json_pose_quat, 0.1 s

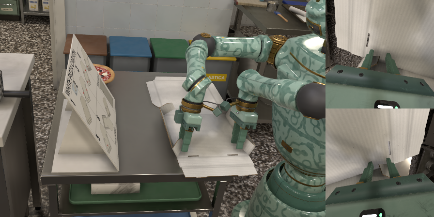R 606 -17 871, 17 18 -97, 20 96 21, 38. L 418 19 870, 13 18 -97, -20 -96 -20, 34. Base. Camera 1110 814 1578, -38 -77 -51, -92 39 10
{"right": {"position": [0.606, -0.017, 0.871], "rotation": [0.076, 0.110, 0.986, 0.097], "gripper": 0.038}, "left": {"position": [0.418, 0.019, 0.870], "rotation": [0.097, -0.988, 0.107, -0.057], "gripper": 0.034}, "base": [0.000, 0.000, 0.000]}

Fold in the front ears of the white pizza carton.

{"right": {"position": [0.607, -0.029, 0.862], "rotation": [0.075, 0.183, 0.976, 0.089], "gripper": 0.039}, "left": {"position": [0.415, 0.012, 0.860], "rotation": [0.110, -0.992, 0.031, -0.051], "gripper": 0.031}}
